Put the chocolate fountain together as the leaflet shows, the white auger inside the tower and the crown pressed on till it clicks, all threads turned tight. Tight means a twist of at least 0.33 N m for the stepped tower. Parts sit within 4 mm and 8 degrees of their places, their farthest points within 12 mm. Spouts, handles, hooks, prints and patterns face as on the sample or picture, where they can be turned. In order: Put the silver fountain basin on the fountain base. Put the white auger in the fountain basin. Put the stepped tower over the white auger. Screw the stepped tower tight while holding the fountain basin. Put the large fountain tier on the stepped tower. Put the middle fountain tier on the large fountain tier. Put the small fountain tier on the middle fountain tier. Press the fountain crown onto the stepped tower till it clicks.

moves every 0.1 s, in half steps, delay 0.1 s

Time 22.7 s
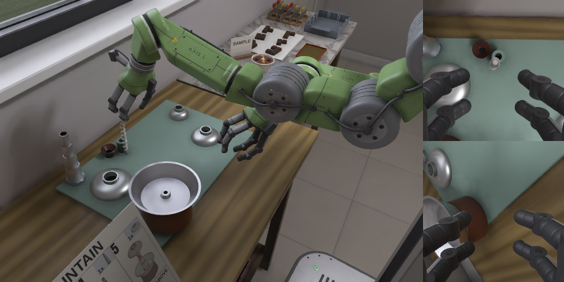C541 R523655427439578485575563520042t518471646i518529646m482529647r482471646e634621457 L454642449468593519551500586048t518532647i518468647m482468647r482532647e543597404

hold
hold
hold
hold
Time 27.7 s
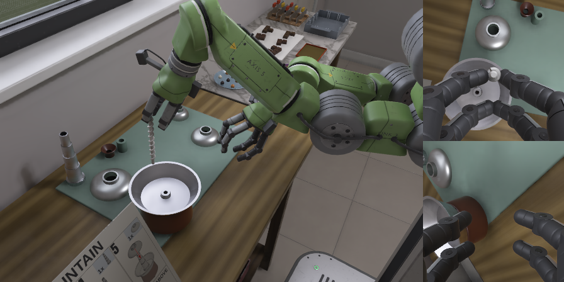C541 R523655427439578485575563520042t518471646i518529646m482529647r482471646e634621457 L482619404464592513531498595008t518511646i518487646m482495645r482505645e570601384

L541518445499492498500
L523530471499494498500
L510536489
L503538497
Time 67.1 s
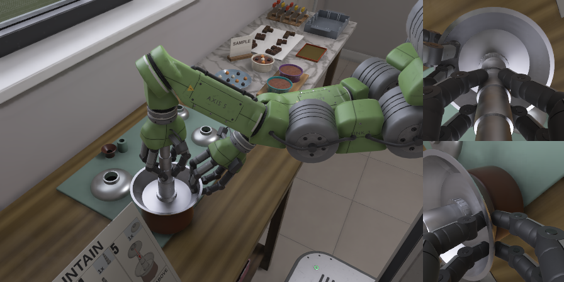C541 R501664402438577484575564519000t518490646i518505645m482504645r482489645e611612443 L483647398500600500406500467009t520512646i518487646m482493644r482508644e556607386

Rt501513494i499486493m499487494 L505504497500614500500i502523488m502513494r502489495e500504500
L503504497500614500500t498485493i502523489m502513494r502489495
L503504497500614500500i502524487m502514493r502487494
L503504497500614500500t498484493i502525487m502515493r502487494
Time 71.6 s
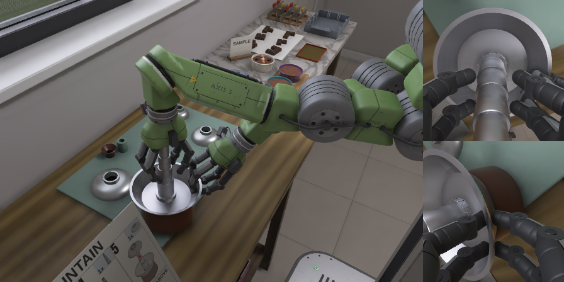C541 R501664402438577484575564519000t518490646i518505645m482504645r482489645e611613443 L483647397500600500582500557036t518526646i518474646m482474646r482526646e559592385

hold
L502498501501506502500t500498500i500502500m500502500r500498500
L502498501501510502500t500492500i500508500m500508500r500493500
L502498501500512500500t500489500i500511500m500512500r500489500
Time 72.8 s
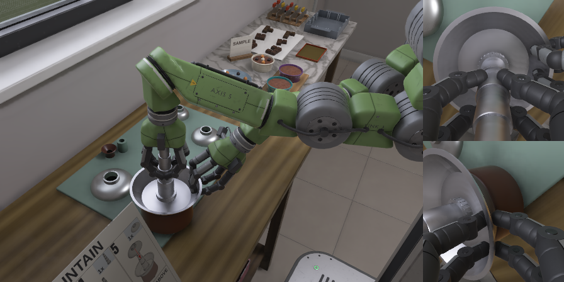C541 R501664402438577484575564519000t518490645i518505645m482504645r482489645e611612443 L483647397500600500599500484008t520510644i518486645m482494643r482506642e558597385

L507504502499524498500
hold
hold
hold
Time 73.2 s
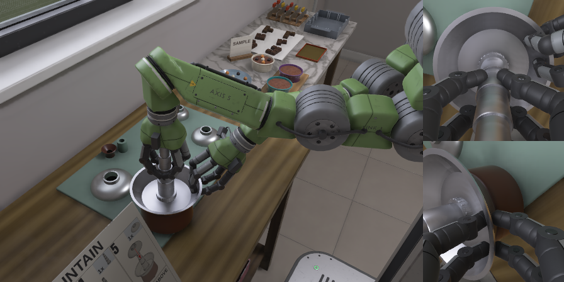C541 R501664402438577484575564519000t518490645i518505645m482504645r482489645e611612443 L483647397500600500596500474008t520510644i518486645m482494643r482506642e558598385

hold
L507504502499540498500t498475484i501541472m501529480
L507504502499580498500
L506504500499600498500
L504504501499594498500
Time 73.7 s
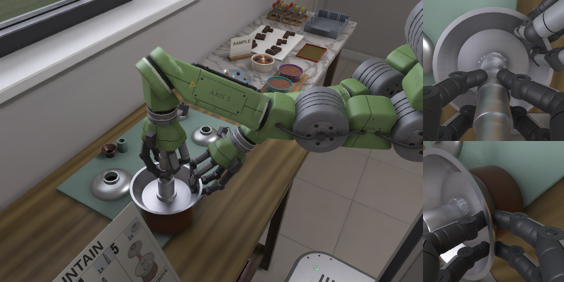C541 R501664402438577484575564519000t518490645i518505645m482505645r482490645e611612443 L483647397500600500576500435008t520510644i518486645m482494643r482506642e558599385

L506504500499562498500
L507504502i501541472m501529481r501471480
hold
hold
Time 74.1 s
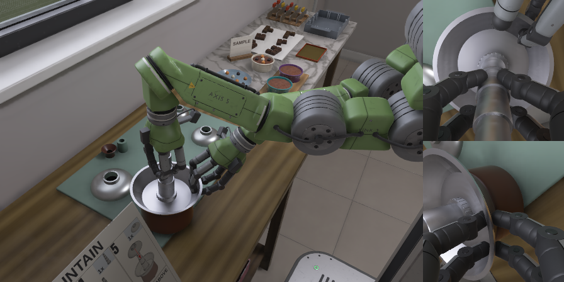C541 R501664402438577484575564519000t518490645i518505645m482505645r482490645e611612443 L483647397500600500556500417008t520510644i518486645m482494643r482506642e557601385

hold
L506504500499540498500i501541471m501528481r501471480
L506504500499580498500t497475484i501541471m501528482r501471480
L506504500499600498500i501541471m501528482r501471480
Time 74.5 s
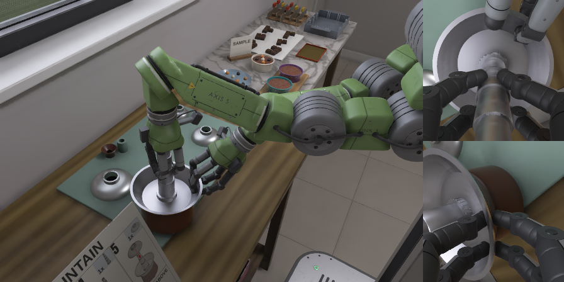C541 R501664402438577484575564519000t518490645i518505645m482505645r482490645e611612443 L483647397500600500532500405008t520510644i518486645m482494643r482506642e557602385

L506504500499596498500i501541471m501528482r501471480
L507504502500564500500i501541471m502528482r501471480
Li501541471m502528482r502471480
Li501541471m502528482r502471480
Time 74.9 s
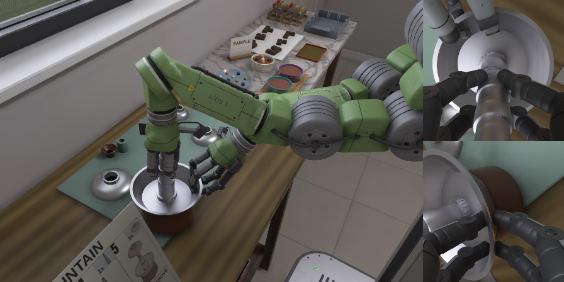C541 R501664402438577484575564519000t518490645i518505645m482505645r482490645e611612443 L483647397499600501487501401008t520511644i518486645m482494643r482506642e557604385

Li501541470m502528482r502471480
Li502541470m502528482r502471480
L506504500499502498500i502541470m502528482r502471480
L506504500499528498500i502541470m502527483r502471480
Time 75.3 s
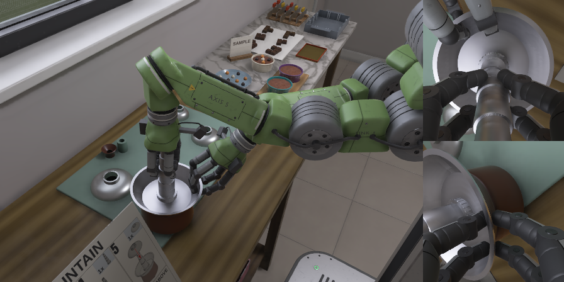C541 R501664402438577484575564519000t518490645i518505645m482505645r482490645e611612443 L483647397500600501486501401008t520511644i518486645m482494643r482506642e557604385

L506504500498566499500i502541470m502527483r502471480
L506504500498592499500i502541470m502527483r502471480
L506504500499600498500i502541470m502527483r502471480
L506504500499574498500i502541470m502527483r502471480
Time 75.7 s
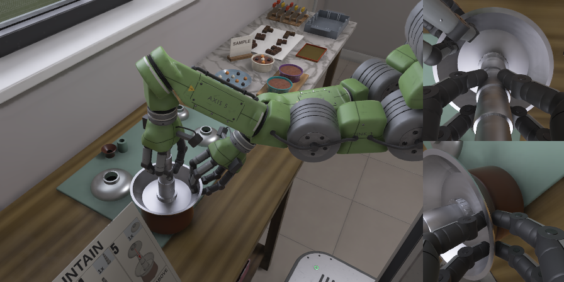C541 R501664402438577484575564519000t518490645i518505645m482505645r482490645e611612443 L483648398500600500436500423008t520511644i518486645m482494643r482506642e556606385

L506504498498536499500i502541470m502527483r502471480
Li502541470m502527484r502471481
Li502541470m502527484r502471481
Li502541470m502527484r502471480
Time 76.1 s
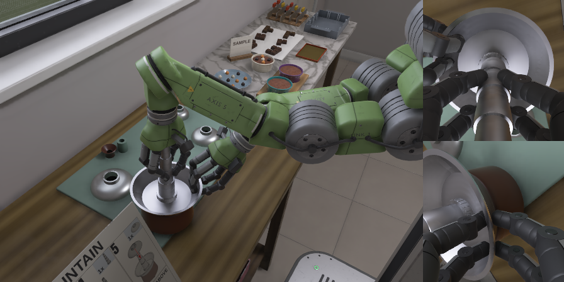C541 R501664402438577484575564519000t518490645i518505645m482505645r482490645e611612443 L483648398500600500424500434008t520511644i518486645m482494643r482506642e556607386

L506504498499528498500i502541470m502526484r502471480
L506504498499568498500i502541470m502526484r502471480e500500500
L506504498498594501500i502542470m502526484r502471480
L506504498498600501500i502542469m503526484r502471480e501504502
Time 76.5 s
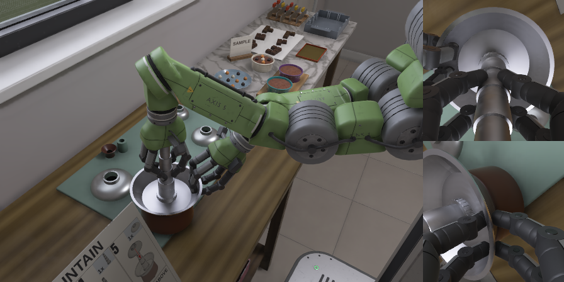C541 R501664402438577484575564519000t518490645i518505645m482505645r482490645e610612443 L483648398500600500405500468008t520511644i518486645m482494643r482506642e556607386

L506504498498572499500i502542469m503526484r502471480
L503504497499534498500i502542469m503526484r502471480
Lt497474484i502542469m503525485r503470480
L503502497498502501500i502542469m503525485r503470480
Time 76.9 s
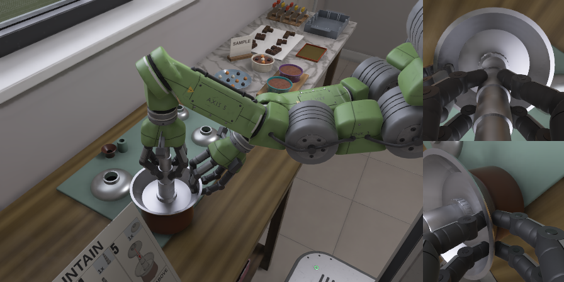C541 R501664402438577484575564519000t518490645i518505645m482505645r482490645e610611443 L483648398500600500400500500008t520511644i518486644m482495643r482507642e556607386

Li502542469m503525485r503471480
L505504497498502501500i502542469m503525485r503471480
Re500504500 L505504497500528500500i502542469m503525485r503471480e502498499
L503504497500566500500i503542469m503525485r503471480
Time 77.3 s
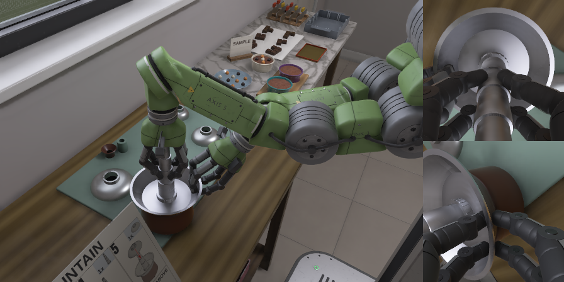C541 R501664402438577484575564519000t518490645i518505645m482505645r482490645e610611443 L483648398500600500400500507008t520510644i518486645m482495643r482507642e556607386

Re498504501 L503504497498592501500i503542469m503524486r503470480e500502500
L503502497498600501500i503542469m503523486r503470479
L503502497498576501500t498478486i500540474m500528478r500469478
L501502496498540501500t497481488i500539475m500524480r500469479
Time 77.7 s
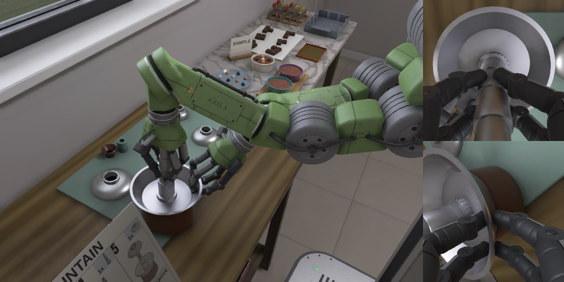C541 R501664402438577484575564519000t518490645i518505645m482504645r482489645e610612443 L483648398500600500421500562002t522504642i518486645m482501641r482510643e556608386

Lt496486491i500536478m500520484r500470482
L501498498t495488493i500534481m500516488r500472484
Lt495490494i500532482m500515489r500473485
L501498498501530502500i500531483m500514490r500474485
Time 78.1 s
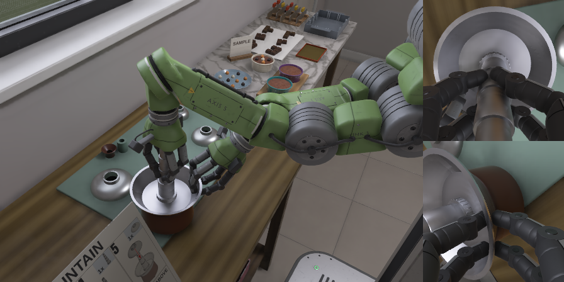C541 R501664402438577484575564519000t518490645i518505645m482504645r482489645e610612443 L483648398500600499425501566001t523504641i518487644m482501640r482511644e556608386

L501498498501566502500t495490494i500530484m500513491r500475486
L501498498500564500500t495492495i500529485m500511492r500475486
L501496498500536500500t495495497i500528486m500508494r500475487
L501496498t495493497i500530486m500509494r500471487
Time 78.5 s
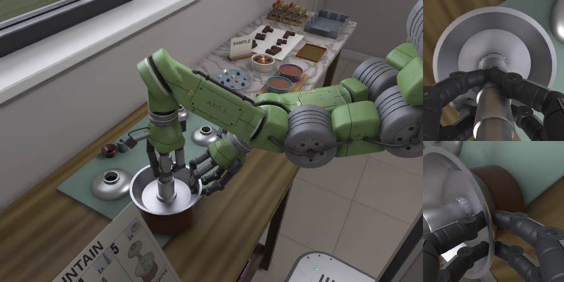C541 R501664401438577484575564519000t518490645i518505645m482504645r482489646e610612443 L483649398500600500450500587000t523500640i518487645m482505639r482514644e556610386

Lt495495498i500528487m500507495r500473488
Lt495497499i500526489m500505497r500475489
Rt500509496i500490496m500491496r500515494 Lt497498498i500524489m500503497r500477489
Rt500503499i500497499m500497499r500504498 Lt497508502i500509496m500489503r500491496
Rt500499500i500501500m500501500r500499500 Lt497529506i500483502m500464508r500516502
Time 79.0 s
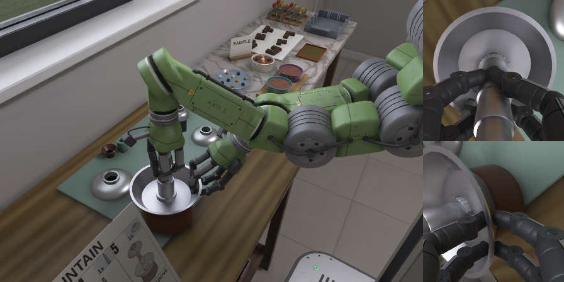C541 R501664402438577484575564519000t518490645i518505645m482504645r482488646e610612443 L483648398500600499451500587000t524500641i518487645m482505639r482514645e556610386

Rt500499500m500502500 Lt497542506i500467501m500455508r500532501
Rt500499499i500502500m500503500r500500499 Lt495547505i500464501m500448508r500531501
Rt500500499i500503500m500503500r500499499 Li500477499m500459500
Rt500495500i500510501m500509501r500495500 Lt498509499i500491499m500483499
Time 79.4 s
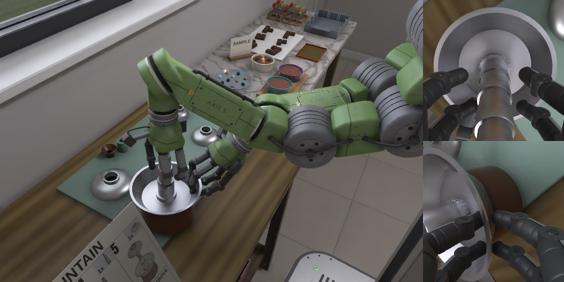C541 R501665402439577484575563519004t518486646i518507645m482506645r482485646e610612443 L483648397500600499452500588072t520544647i518456647m482462648r482543647e556610386

Rt501487500i500516501m500517501r500488500 Lt499501500i500499499m500495499
Rt501479500i500520501m500521501r500480500 Li500501500m500502500
Rt500480500i500521500m500522500r500481500 Lt500499500
Rt500483500i500520500m500521500r500482500
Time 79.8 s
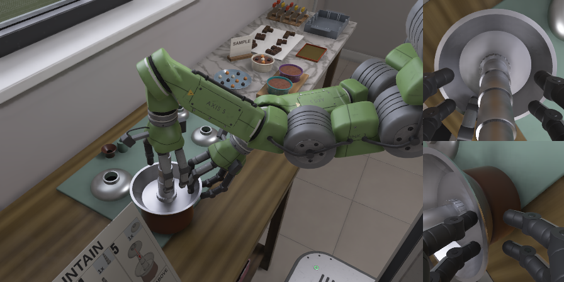C541 R502666402439578484575563519039t519469646i518524646m482524647r482470646e611612443 L483648397500600500452500588080t518548646i518452646m482452646r482547647e556610386

Rt500492501i500514500r500491500 L502498501
hold
hold
R506494500t500501500 L504492501
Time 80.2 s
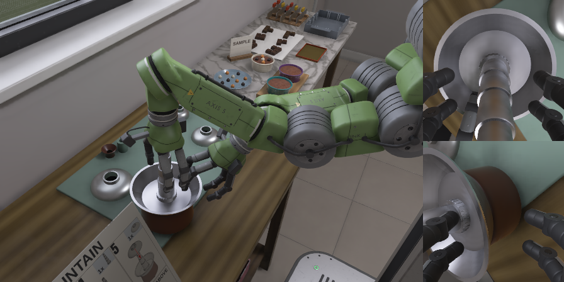C541 R501666402439578484575563519067t518458647i518540646m482541646r482459646e611612443 L483648397500600500452500588079t518548646i518452646m482452646r482547647e556610386

R518480504 L504474501
R527466507 L504450501
R532462512502498499500 L504426501
R530462521506496498500 L502414499500498500500
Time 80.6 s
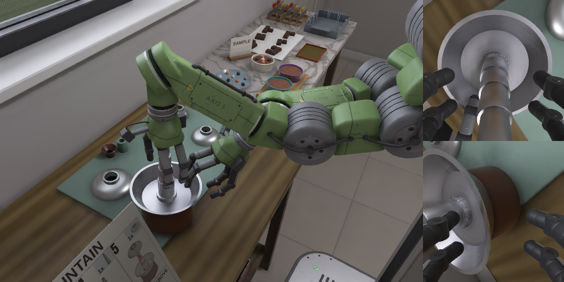C541 R505661403439577484575563519066t518458647i518541646m482541646r482459646e615613445 L483642397500600500452500588079t518548646i518452646m482452646r482547647e555604386

R528464542514490498500 L497428495500494500500
R521466565522482498500 L488450487500484500500
R516472585526478497500 L472468472501460502500
R512474598528476497500 L456476460502434506500
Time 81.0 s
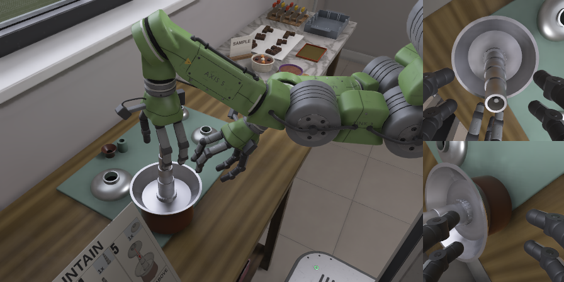C541 R510654413441580487573560533066t518458647i518541646m482541646r482459646e619612449 L481629396500600500445500584079t518548646i518452646m482452646r482547647e552593385

R508478606530474496500 L451484455502414506500
R507480610530474496500 L452488459503404505500
R505482612529474494500 L456492468504400507500
R505484612529474494500 L461496477506398507500
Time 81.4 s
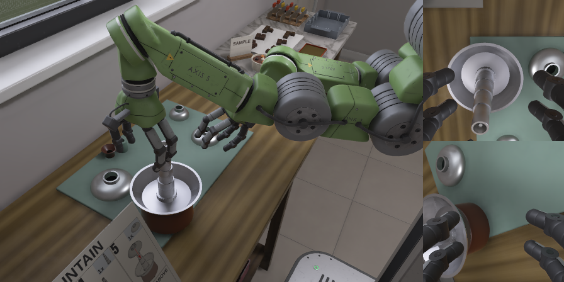C541 R511650435445583493566549557066t518458647i518541646m482541646r482459646e621610455 L470626387497600501407497536079t518548646i518452646m482452646r482547647e545589382

R505486612528474495500 L466500482506398507500
R503486613527476493500 L468502490508398506500
R501486613525476493500 L472504495508398506500
R501486612525476493500 L475508498510398508500
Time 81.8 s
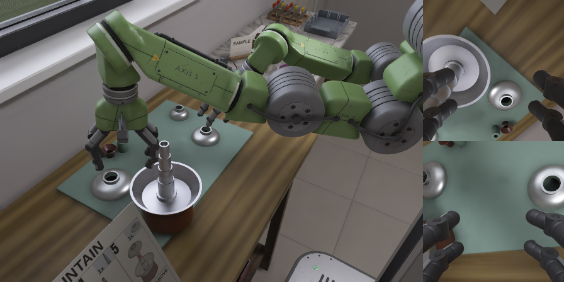C541 R511647458449586500556533576066t518458647i518541646m482541646r482459646e619607461 L462626384492600501407493464079t518548646i518452646m482452646r482547647e541585381

R501486612523478494500 L476512504512400507500
R503488611523478494500 L479512508514400507500
R503488613521480492500 L480514511514400507500
R501488612519480493500 L483516515514400507500
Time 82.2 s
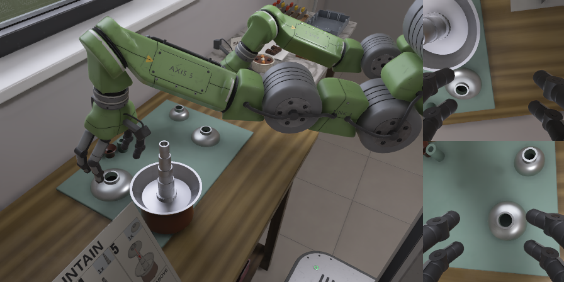C541 R511645481453588505543518588066t518458647i518541646m482541646r482459646e616604467 L457629384487599503454496411079t518548646i518452646m482452646r482547647e541584381

R501486612517482493500 L485518521516400506500
R501488612515484496500 L486520524518400506500
R502488609514486496500 L488522526520402507500
R502490601511488495500 L491524527523402508500
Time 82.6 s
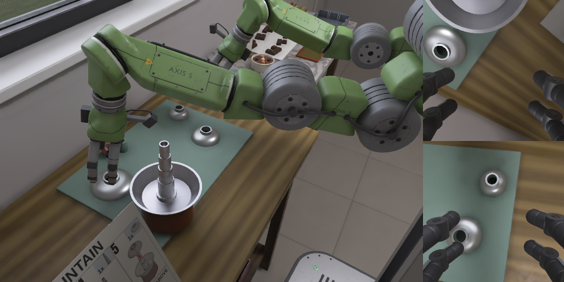C541 R511643504456589509532506595066t518458647i518541646m482541646r482459646e611600476 L453634389481598503524507403079t518548646i518452646m482452646r482547647e541584382

R502490578509492495500 L491526529523404508500
R504492553506496498500 L492528533525404508500
R503496526 L493530535527404507500
L495530536527406509500
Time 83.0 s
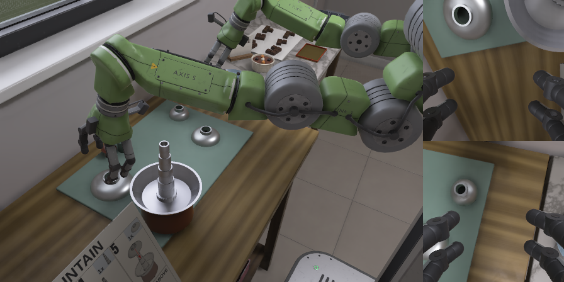C541 R511642519458590511527500596066t518458647i518541646m482541646r482459646e608597481 L450640395474596504579523443079t518548646i518452646m482452646r482547647e544586385

L496532540530406511500
L496536540532408510500
L497536542532408510500
L497538544534410512500
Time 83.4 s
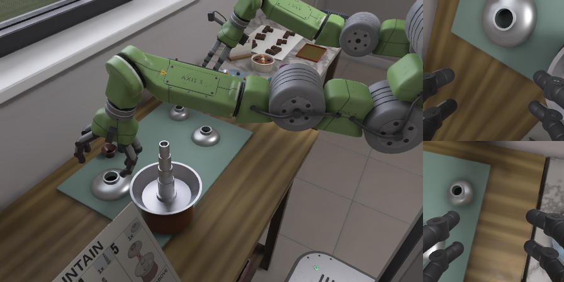C541 R511641519457590512527500596066t518458647i518541646m482541646r482459646e607597481 L448647403465594504594534509079t518548646i518452646m482452646r482547647e547589388

L498542546537412513500
L500544546539412512500
L499544544541414514500
L499548544541416514500
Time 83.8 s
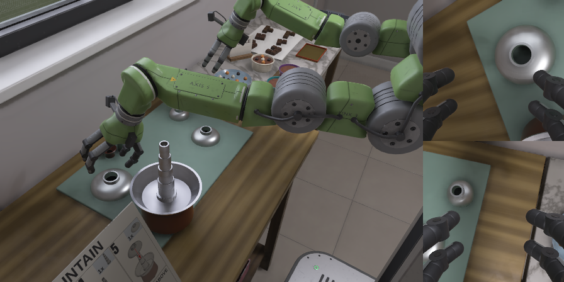C541 R511641520457590512527500596066t518458647i518541646m482541646r482459646e607597481 L447656412456590502565530570079t518548646i518452646m482452646r482547647e550594392

L496550540543418515500
L495550536541426514500
L495540526534442512500
L496528516525460508500
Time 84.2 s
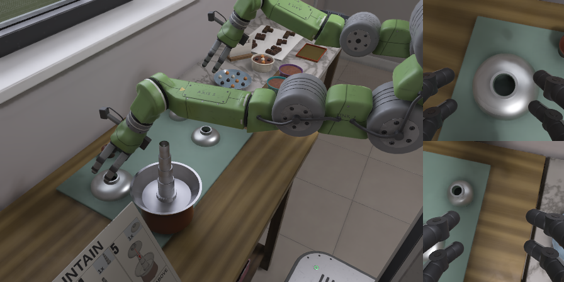C541 R511641520457590512527500596066t518458647i518541646m482541646r482459646e607597481 L445666420447585501515508599079t518548646i518452646m482452646r482547647e550599395

L499514504514478505500
R504498499 L502504499
hold
hold
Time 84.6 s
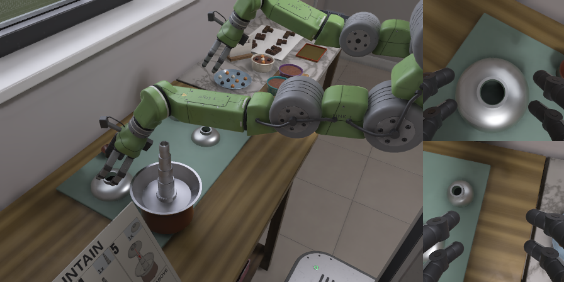C541 R511641520457590512527500596066t518458647i518541646m482541646r482459646e608598481 L444669422445583500501500600079t518548646i518452646m482452646r482547647e550600396

hold
Re495508503 L500500500i500501500m500501500e494510502
Re495506503 L492514500t500495500i500506500m500507500r500494500e486518504
L484530500t500489500i500512500m500512500r500489500
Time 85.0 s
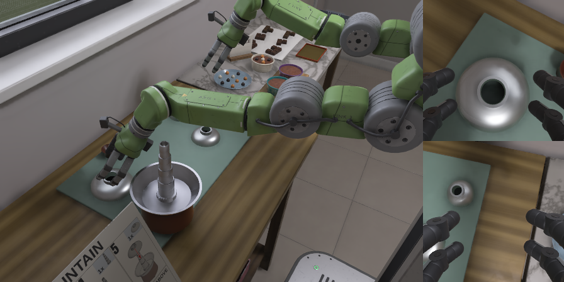C541 R511642520457590512527500596066t518458647i518541646m482541646r482459646e607599481 L444670422445583500501500600079t518547646i518453646m482453646r482547647e550602396

L479530499t500489500i500512500m500512500r500488500
L483528498t500488500i500512500m500512500r500488500
Lt500489500i500512500m500512500r500488500
L502504499t500489500i500512500m500511500r500488500
